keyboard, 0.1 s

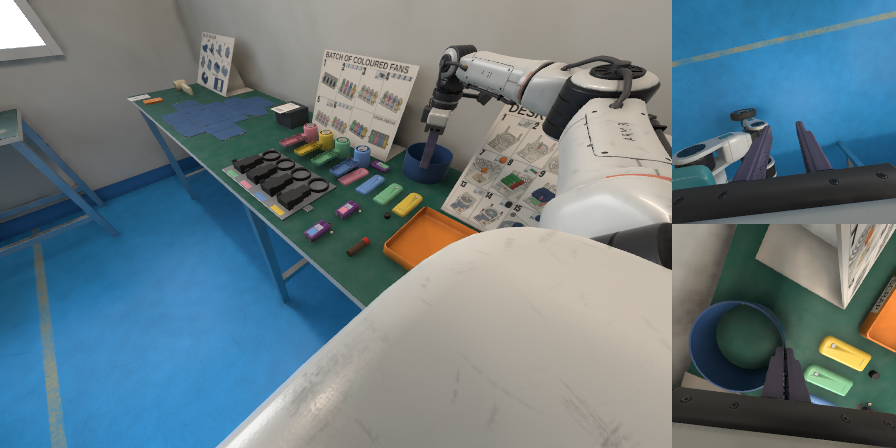R 277 369 620, 0 100 0, -46 0 -89, 3. L -408 308 -116, 0 100 -1, -67 0 74, 40. Base. Head -42 46. Camera 443, 0 72 69, 100 0 0

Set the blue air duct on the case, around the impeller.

R> a1 r14 x3
